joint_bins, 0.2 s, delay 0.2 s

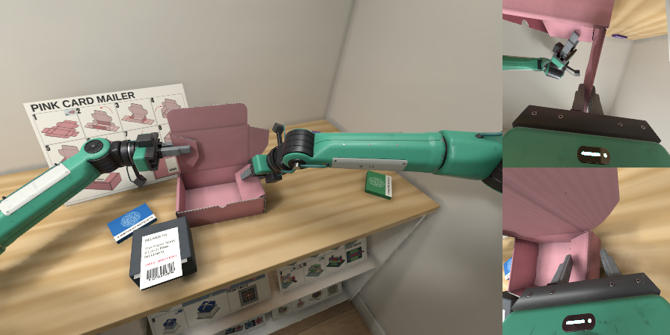R joints 96 29 -101 108 -109 45 -116, 607 32 62, 38 52 -77, 48 -82 -32, 55. L joints 41 61 -38 106 145 -43 107, 593 216 168, 28 -96 -2, 96 28 4, 8. Torso joints 548. Base. Camera 138 7 489, 77 5 -64, 7 -100 0

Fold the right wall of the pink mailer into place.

131 116 121 127 116 152 147 65 128 128 128 128 128 128 128 0 128 128 128 128
